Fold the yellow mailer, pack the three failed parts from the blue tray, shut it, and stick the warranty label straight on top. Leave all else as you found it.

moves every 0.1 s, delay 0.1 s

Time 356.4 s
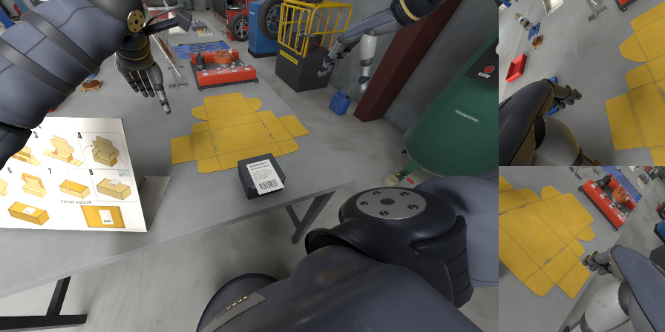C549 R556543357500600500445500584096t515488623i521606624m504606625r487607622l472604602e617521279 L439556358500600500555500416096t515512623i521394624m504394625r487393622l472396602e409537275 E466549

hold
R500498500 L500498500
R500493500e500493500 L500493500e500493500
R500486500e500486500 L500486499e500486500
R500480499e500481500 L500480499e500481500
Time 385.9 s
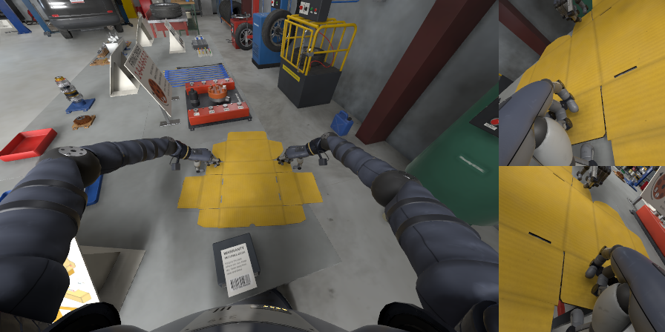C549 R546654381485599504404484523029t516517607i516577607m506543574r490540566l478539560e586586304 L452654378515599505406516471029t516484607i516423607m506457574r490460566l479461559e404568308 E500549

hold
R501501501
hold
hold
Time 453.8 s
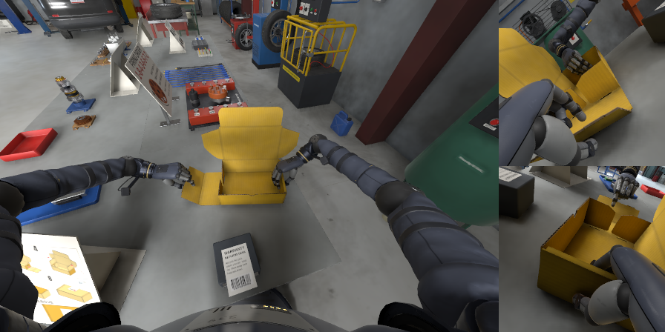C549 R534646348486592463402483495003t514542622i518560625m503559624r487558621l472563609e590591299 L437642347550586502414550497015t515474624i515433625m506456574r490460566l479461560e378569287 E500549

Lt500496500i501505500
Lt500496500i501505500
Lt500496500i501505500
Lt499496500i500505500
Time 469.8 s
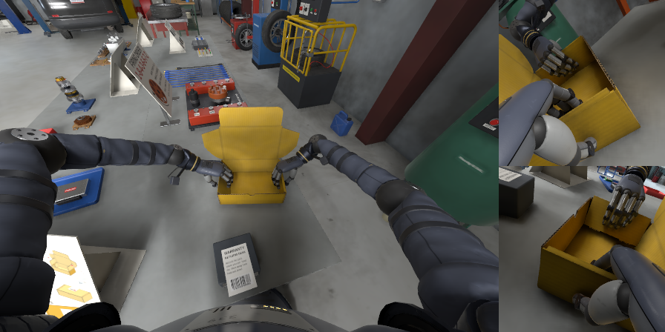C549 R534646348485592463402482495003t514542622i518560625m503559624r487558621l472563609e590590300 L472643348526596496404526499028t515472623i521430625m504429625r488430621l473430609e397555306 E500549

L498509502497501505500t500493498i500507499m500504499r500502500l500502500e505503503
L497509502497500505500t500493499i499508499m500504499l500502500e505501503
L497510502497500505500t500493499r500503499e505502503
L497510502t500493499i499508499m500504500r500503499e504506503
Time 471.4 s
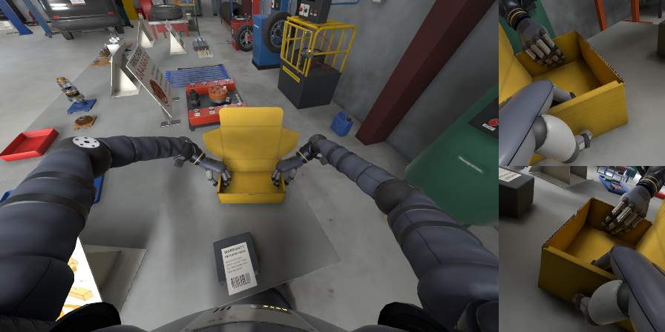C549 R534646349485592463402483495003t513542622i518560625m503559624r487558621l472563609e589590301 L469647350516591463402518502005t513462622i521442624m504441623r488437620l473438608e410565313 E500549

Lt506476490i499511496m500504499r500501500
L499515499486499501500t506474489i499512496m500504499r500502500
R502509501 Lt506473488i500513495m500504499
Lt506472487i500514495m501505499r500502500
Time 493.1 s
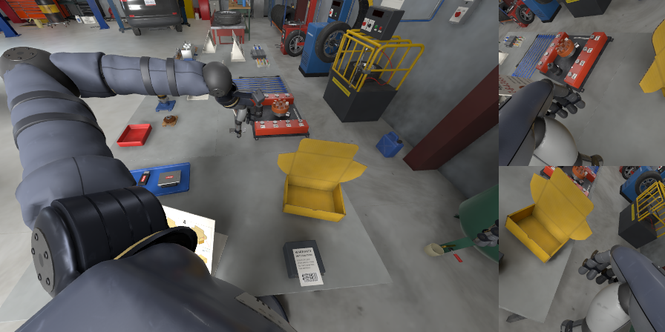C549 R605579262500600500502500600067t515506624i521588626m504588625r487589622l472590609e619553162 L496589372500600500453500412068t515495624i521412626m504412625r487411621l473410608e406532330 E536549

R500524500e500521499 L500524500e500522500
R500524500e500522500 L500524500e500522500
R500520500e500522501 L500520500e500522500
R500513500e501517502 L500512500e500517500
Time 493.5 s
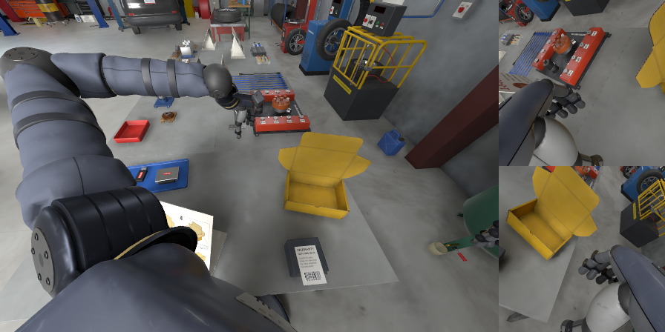C549 R605580261500600500502500600067t515506624i521588626m504588625r487589622l472590609e619553161 L496591372500600500453500412068t515495624i521412626m504412625r487411621l473410608e406532330 E536549

hold
hold
hold
hold
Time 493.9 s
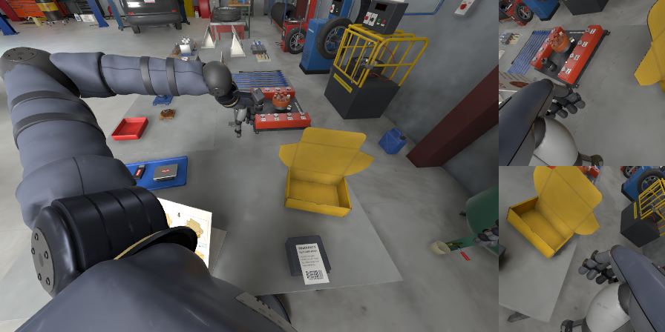C549 R605579261500600500502500600067t515506624i521588626m504588625r487589622l472590609e619553162 L496589372500600500453500412068t515495624i521412626m504412625r487411621l473410608e406532330 E536549

hold
L484508501500493500500t500497500r500504500l500504501e489519496
L466514502500485500500t501488500i500504500m500503500e478537490
L458517503500482500500t500496500i500503500e475540486
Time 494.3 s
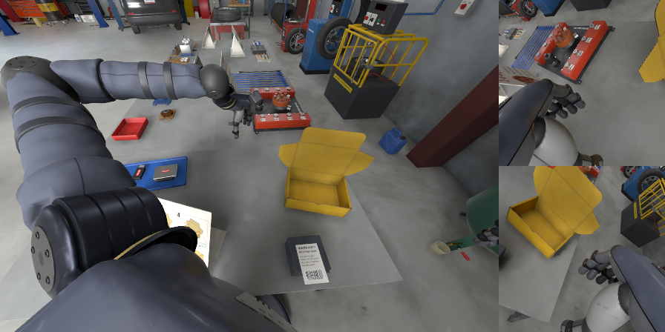C549 R605580261500600500502500600067t515506624i521588626m504588625r487589622l472590609e618553162 L491591372500600500460500409067t515494624i521412626m504412625r487413621l473411609e403535330 E536549

L458516503500482500500t500489500i500505500m500503500e479534485
L459517503500482500500t500503500i500501500
L460517503500482500500t500503500
L461516503500482501500
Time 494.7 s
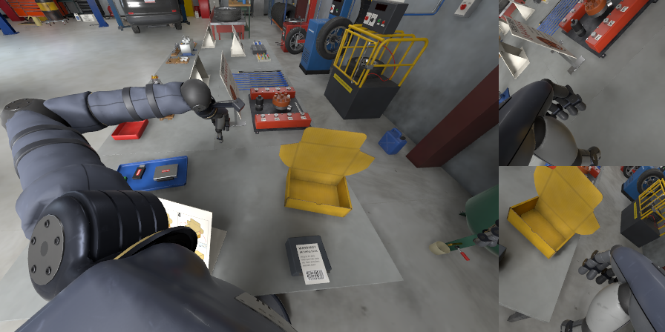C549 R605579261500600500502500600067t515506624i521588626m504588625r487589622l472590609e619553162 L473599374501600500486500401056t515487624i521416626m504415625r487415621l473413609e394550322 E536549

L460516503500482501500
L460516503500482501500
L460516503500482500500
L460517503500482500500
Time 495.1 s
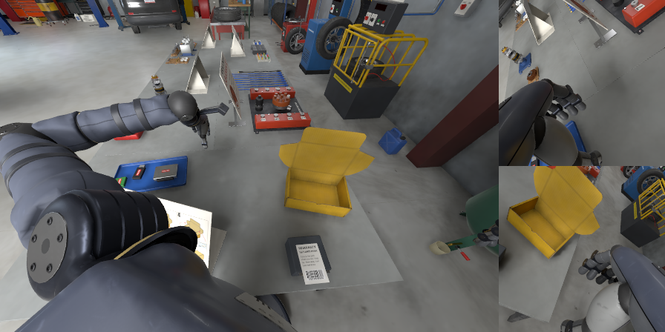C549 R605579261500600500502500600067t515506624i521588626m504588625r487589622l472590609e619553162 L456605376500600500513500401060t515490624i521416626m504415625r487415621l473413609e387558314 E536549

L460517503500482501500
L460516502500482501500
L460516502500482500500
L460517503500482500500
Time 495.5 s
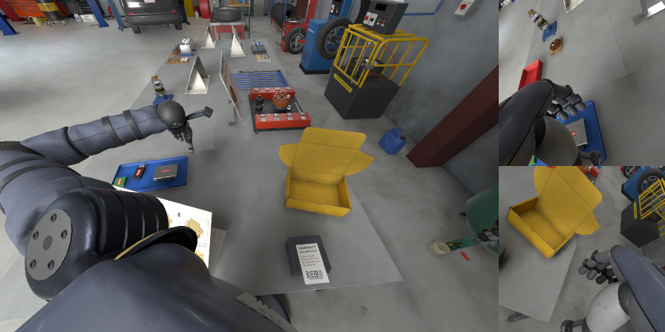C549 R605579261500600500502500600067t515506624i521588626m504588625r487589622l472590609e619553162 L438613377500600500540500408060t515490624i521416626m504415625r487415621l473413609e383563306 E536549

L460516503500482501500e496509488
L460516503500482501500
L461516503500482500500
L460517503500482500500
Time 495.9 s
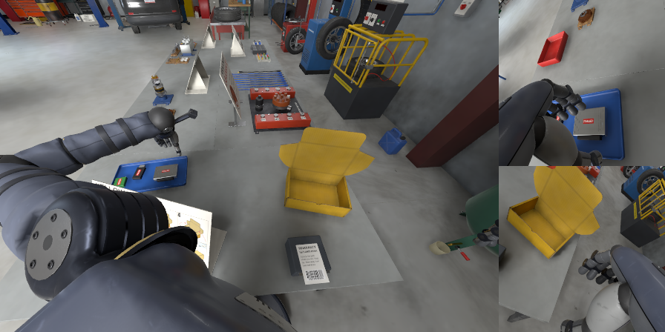C549 R605579261500600500502500600067t515506624i521588626m504588625r487589622l472590609e619553162 L420620379500600500563500422060t515490624i521416626m504415625r487415621l473413609e381567300 E536549

L460516503500482501500
L460516503500482501500
L460516503500482500500e499495500
L461516503500482500500e500496502
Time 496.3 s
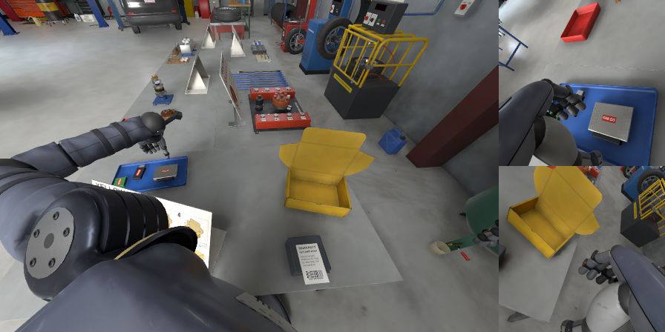C549 R605579261500600500502500600067t515506624i521588626m504588625r487589622l472590609e619553162 L403627380500600500582499443060t515490624i521416626m504415625r487415621l473413609e380567298 E536549

L461516503500483501500e501494505
L460516503500483501500e502490509
L460516503500482501500e503485512
L460515503501482500500e505484516
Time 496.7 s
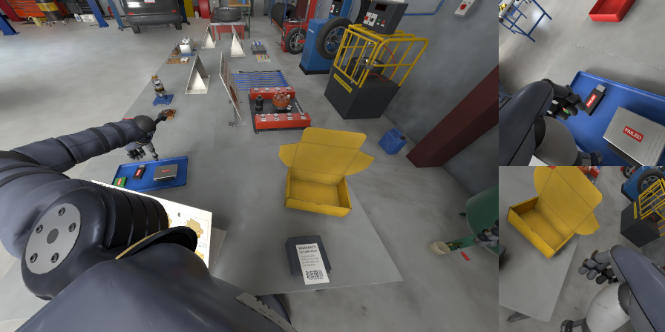C549 R605579261500600500502500600067t515506624i521588626m504588625r487589622l472590609e619553162 L385635382500600499594500466060t515490624i521416626m504415625r487415621l473413609e380564300 E536549

L460515503501482500500e507484519
L460516503500482501500e511486524
L461516503500482501500e513489527
L461516503500482500500e517494529
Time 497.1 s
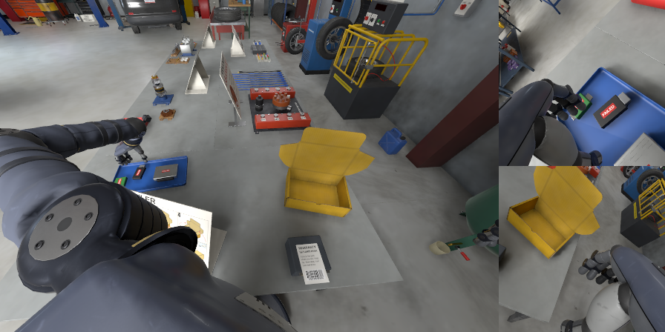C549 R605579261500600500502500600067t515506624i521588626m504588625r487589622l472590609e619553162 L368642383500600500600500493060t515490624i521416626m504415625r487415621l473413609e384557308 E536549

L463515502500483500500
L477508502500490501500
L492502501500497501500
hold
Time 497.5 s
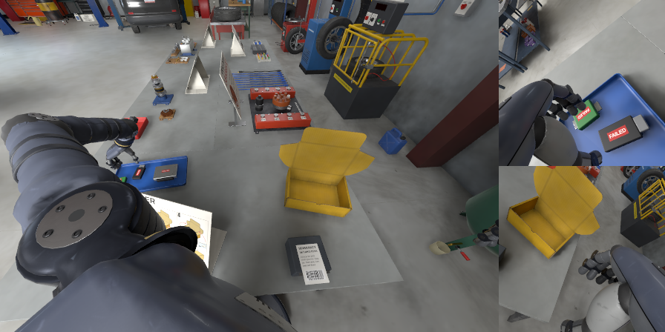C549 R605579261500600500502500600067t515506624i521588626m504588625r487589622l472590609e619553161 L355647384500600500599500513060t515490624i521416626m504415625r487415621l473413609e391556319 E536549

hold
hold
hold
L499522504500503500500
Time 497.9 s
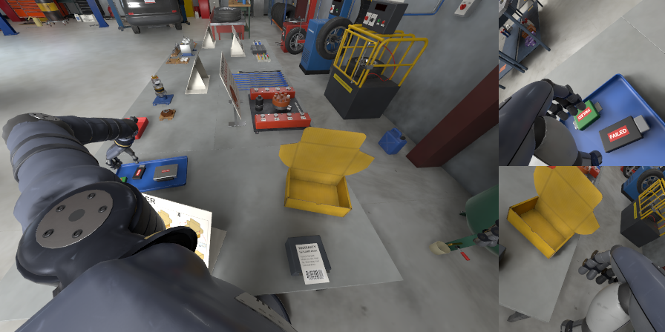C549 R605579261500600500502500600067t515506624i521588626m504588625r487589622l472590609e619553162 L355647384500600500599500512060t515490624i521416626m504415625r487415621l473413609e391556319 E536549

L499543506500506500500
L499547505500506500500e524527522
L500540503500503500500e519531512
L498533499e516530508
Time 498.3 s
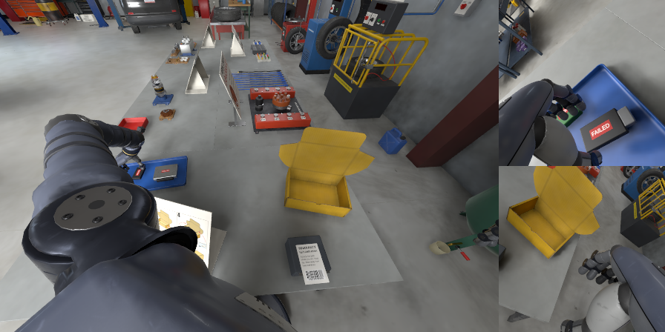C549 R605579261500600500502500600067t515506624i521588626m504588625r487589622l472590609e619553161 L355662386500600500600500506060t515490624i521416626m504415625r487415621l473413609e399562327 E536549

L499522498
L499509499
hold
hold
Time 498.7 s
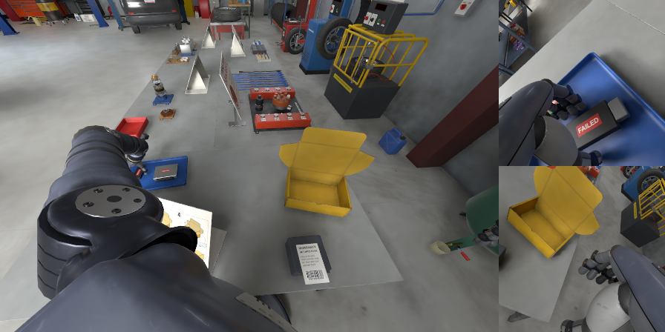C549 R605579261500600500502500600067t515506624i521588626m504588625r487589622l472590609e619553162 L355670386500600500600500505060t515490624i521416626m504415625r487415621l473413609e404571330 E536549

Lt500495500i500504500m500504500r500504500l500504500
Lt500487500i500512500m500512500r500512500l500511500
Lr500512500l500511500
Lt500489500i500511500m500512500r500511500l500510500
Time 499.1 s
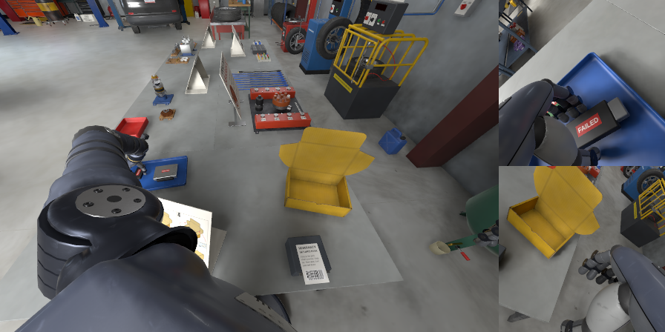C549 R605579261500600500502500600067t515506624i521588626m504588625r487589622l472590609e619553162 L355670386500600500600500505045t515483624i521423626m504423625r487423621l473421610e404571330 E536549

Lt501491499i500505499m500502499r500504500l500504500
Lt502474493i500512497m500504498r501503499
Lt504458484i499520494m500508497r501505499
Lt504457482i499522493m500510497
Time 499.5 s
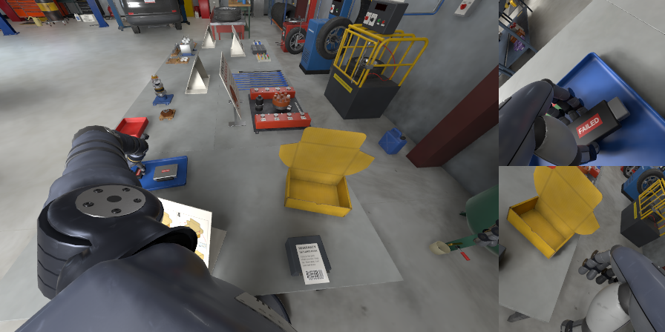C549 R605579261500600500502500600067t515506624i521588626m504588625r487589622l472590609e619553162 L355670386500600500600500505037t516478624i521427625m504426625r487427621l473427609e404571330 E536549

Lt503457481i499526492m500514496l500503500
Lt503459482r500506499l500504500
Lt502461484i500526492m500513496
Lt501465487i500523494m500512497
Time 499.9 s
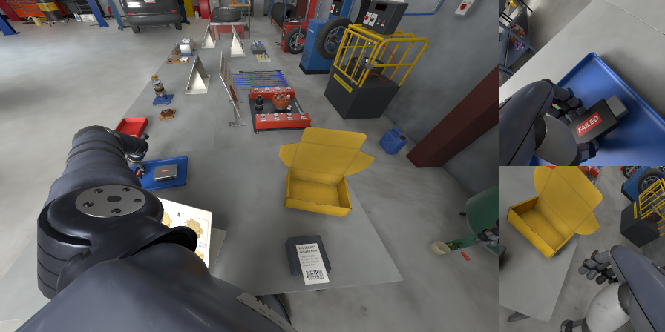C549 R605579261500600500502500600067t515506624i521588626m504588625r487589622l472590609e619553162 L355670386500600500600500505035t517477624i520426625m504427625r487427622l473430609e404571330 E536549

Lt500468489i500520495m501511497r501505499
L500498500t499473491i500517496m501509498
L500488500t499475493i500516497m501508498r501504499
L500475500t499477493
L500461499t499477494i500515497m500507498
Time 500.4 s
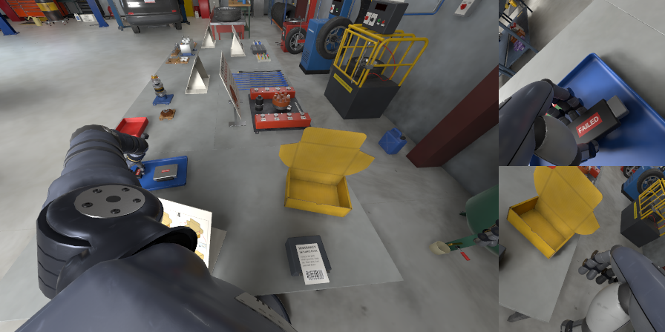C549 R605579261500600500502500600067t515506624i521588626m504588625r487589622l472590609e619553162 L355668386500600500600500505036t516478624i521426625m504427625r487427622l473431609e403569329 E536549

L501453499500501500500t499478494i500514497r500503499
L506454498500503500500t499477494
L515461497500506500500t499475493i500514497
L528474496500510500500t500473492i500516496m500508498
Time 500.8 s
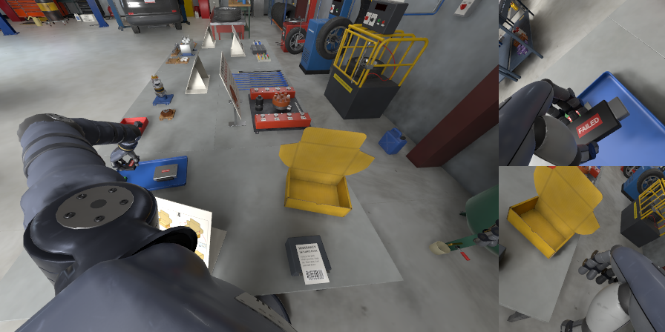C549 R605579261500600500502500600067t515506624i521588626m504588625r487589622l472590609e619553162 L356650386500600500600500504036t515478624i521427626m504427625r487427621l473431609e392557320 E536549

L539486494500514500500t500472491
L547494493500517499500
L551498492500519499500t501471491i499516496
L553500492500519500500
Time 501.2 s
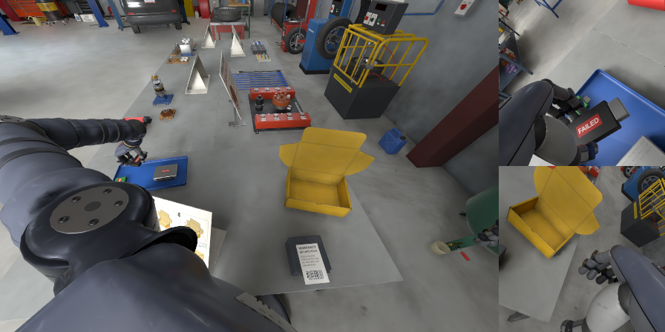C549 R605579261500600500502500600067t515506624i521588626m504588625r487589622l472590609e619553162 L371642383500600500599500484036t515478624i521427626m504427625r487427621l473431609e385552311 E536549

L553500492499519500500
L553500493499518499500
L554499495500518499500
L554498495500518499500
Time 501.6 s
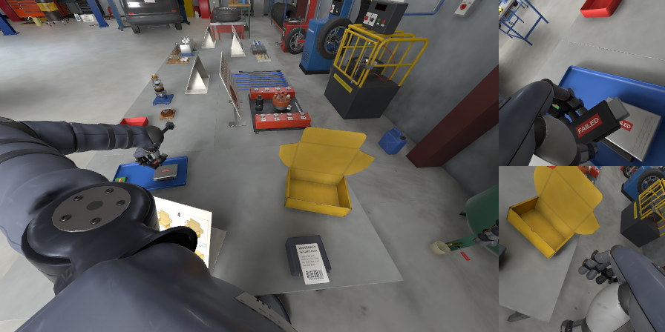C549 R605579261500600500502500600067t515506624i521588626m504588625r487589622l472590609e619553162 L394642380500600500590500457036t515478624i521427625m504427625r487427621l473431609e384551309 E536549

L554498495500518500500
L554498496500518500500
L554498497499518499500
L555498497499517499500
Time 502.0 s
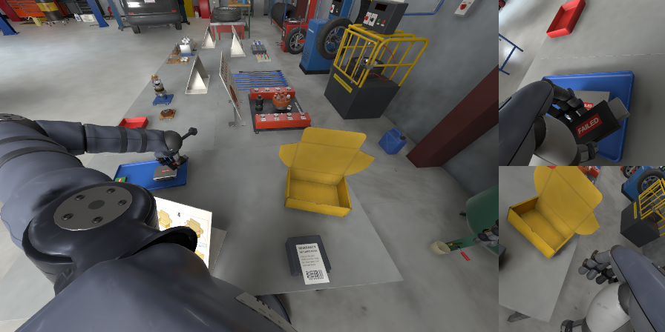C549 R605579261500600500502500600067t515506624i521588626m504588625r487589622l472590609e619553162 L418641378499600500575501434036t515478624i521427625m504427625r487427621l473431609e386552313 E536549

L555498496500517500500
L554497493500517500500
L553496491500516499500
L553496489500515499500e518506521
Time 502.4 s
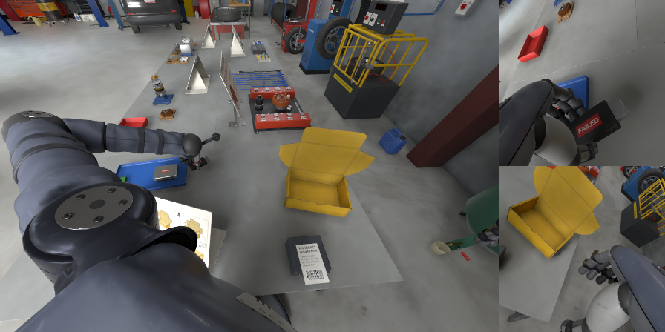C549 R605579261500600500502500600067t515506624i521588626m504588625r487589622l472590609e619553162 L442640375499600500555500417036t515478624i521427625m504427625r487427621l473431609e392556320 E536549

L553496488500515500500e522505523
L553495487500515500500
L552495486500514500500
L552496485500514499500
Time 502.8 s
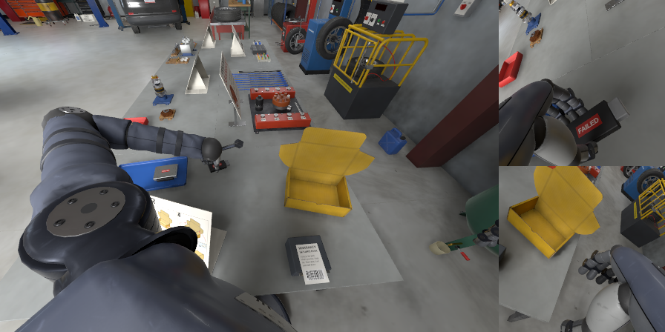C549 R605579261500600500502500600067t515506624i521588626m504588625r487589622l472590609e619553162 L465638370500600500535500406036t515478624i521427625m504427625r487427621l473431609e401558330 E536549

L549498486500514499500
L530499491499509500500
L510499497
hold
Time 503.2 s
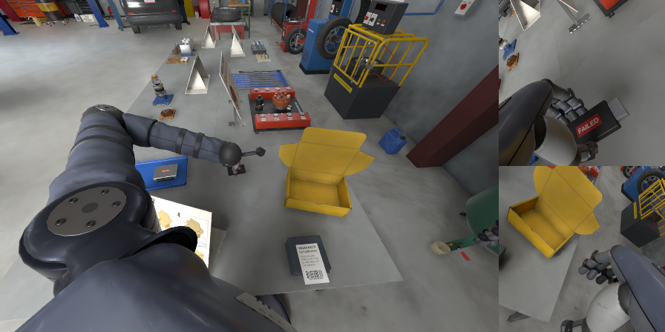C549 R605579261500600500502500600067t515506624i521588626m504588625r487589622l472590609e619553162 L484637364500600500517500401036t515478624i521427625m504427625r487427621l473431609e412562337 E536549

hold
hold
hold
L523501495500506500500
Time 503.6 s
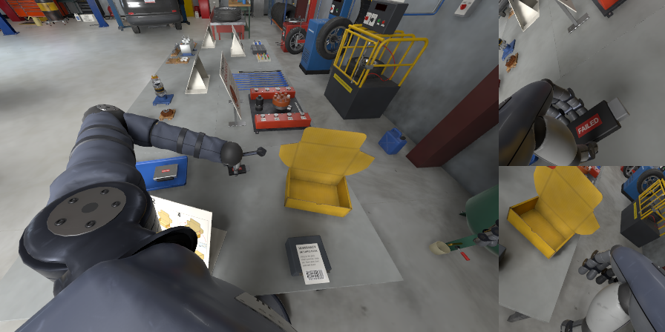C549 R605579261500600500502500600067t515506624i521588626m504588625r487589622l472590609e619553162 L484637364500600499517500401036t515478624i521427625m504427625r487427621l473431609e412562337 E536549

L545503491501513500500e531507517
L554506490501516500500e540507519
L554507490500516500500e541508516
L554507491500515500500e542508514
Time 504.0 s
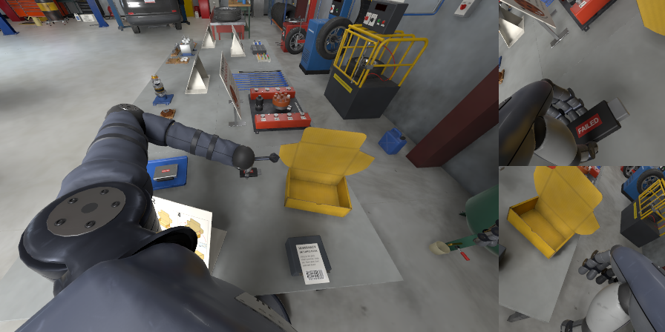C549 R605579261500600500502500600067t515506624i521588626m504588625r487589622l472590609e619553162 L499639361500600500502500400036t515478624i521427625m504427625r487427621l473431609e424564343 E536549

L553506491500513499500e544508511
L553504492500510499500e546509508
L554503492500507500500e549508506
L555502492e551508503
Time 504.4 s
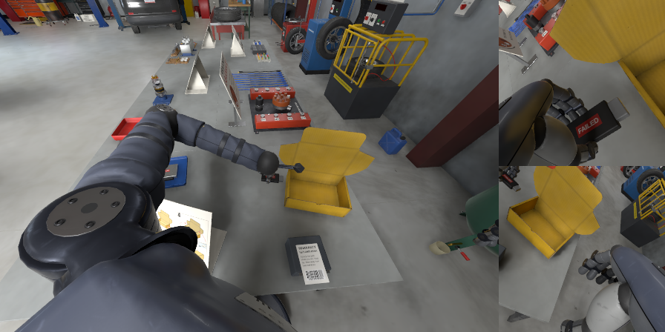C549 R605579261500600500502500600067t515506624i521588626m504588625r487589622l472590609e619553162 L523642357500600500482500402036t515478624i521427625m504427625r487427621l473431609e443568348 E536549

L555500493500501499500e553508499
L554500493e551506496
L553500493e552506492
L554499493e552506488
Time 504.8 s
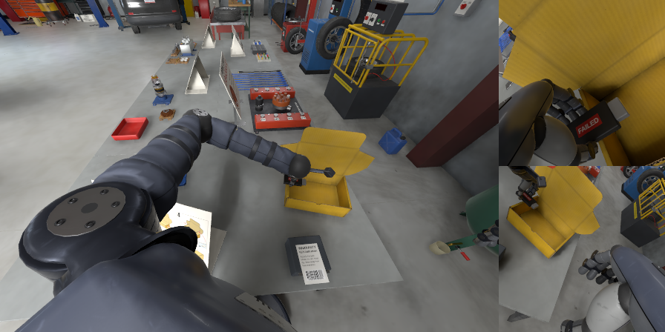C549 R605579261500600500502500600067t515506624i521588626m504588625r487589622l472590609e619553162 L547642354500600500479500402036t515478624i521427625m504427625r487427621l473431609e466571347 E536549

L554500493e551504485
L553501493t502472491
L551503493
L542510494
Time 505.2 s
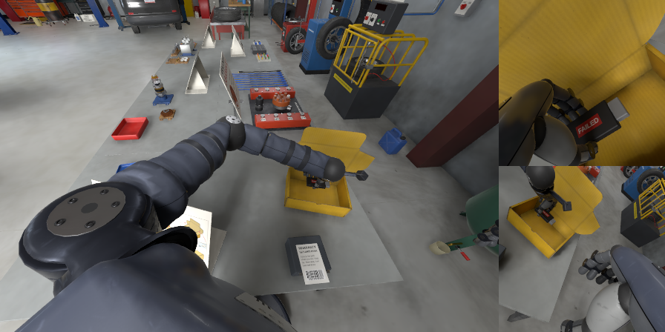C549 R605579261500600500502500600067t515506624i521588626m504588625r487589622l472590609e619553162 L570643351500600499479499402036t515478624i521427625m504427625r487427621l473431609e488573341 E536549

L531519497
L518530500
L508539502e514519482
L502544502e510520483
